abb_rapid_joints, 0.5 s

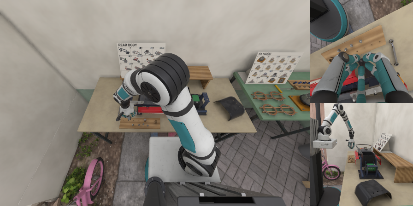R joints -51 31 112 0 37 40, 371 383 175, 0 0 -100, 98 19 0, 21, tips 0 -19 146, 18 -5 146, 11 15 146, -11 15 146, -18 -6 146. Torso joints 713. Base. Head 0 57. Camera 11 189 906, 54 0 -84, 0 -100 0
MoveAbsJ [-50.9,30.5,112.0,-0.4,37.2,40.4], vmax, fine, tool0;
g_MoveTo 21.0;
Set_thumb [0.0,-18.8,146.5];
Set_index [18.1,-5.5,146.3];
Set_middle [10.7,14.9,146.4];
Set_ring [-11.1,14.7,146.2];
Set_little [-17.7,-5.9,146.2];
Set_torso [713.2];
Set_base [0.0,0.0,0.0];
Set_head [0.1,57.0];

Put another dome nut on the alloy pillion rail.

MoveAbsJ [-52.9,42.4,111.1,0.3,26.1,34.8], vmax, fine, tool0;
g_MoveTo 21.2;
Set_thumb [0.0,-18.9,146.5];
Set_index [18.2,-5.4,146.2];
Set_middle [10.7,15.0,146.3];
Set_ring [-11.1,14.8,146.1];
Set_little [-17.8,-5.9,146.2];
